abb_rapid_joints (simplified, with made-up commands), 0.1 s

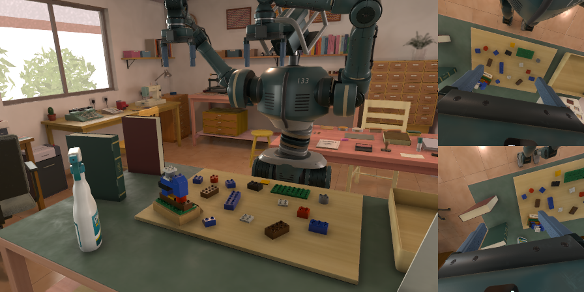R joints 5 135 23 94 -40 108 -160, 319 -359 461, 0 0 -100, 0 100 0, 110. L joints 149 7 -97 83 -31 98 -103, 286 -38 456, 0 0 -100, 0 100 0, 110. Torso joints 490. Base. Camera 1236 281 474, -85 -44 -29, -46 89 -3
T_ROB_R: MoveAbsJ [4.7,135.0,23.0,93.9,-40.3,107.5,-160.2], v10, fine, tool0;
T_ROB_R: g_MoveTo 110.0;
T_ROB_L: MoveAbsJ [149.4,6.9,-96.8,83.2,-31.5,98.3,-103.0], v10, fine, tool0;
T_ROB_L: g_MoveTo 110.0;
Set_torso [490.3];
Set_base [0.0,0.0,0.0];

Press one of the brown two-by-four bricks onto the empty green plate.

T_ROB_R: MoveAbsJ [5.3,134.2,22.7,94.2,-40.6,107.3,-160.2], v40, fine, tool0;
Set_base [0.1,0.0,0.0];
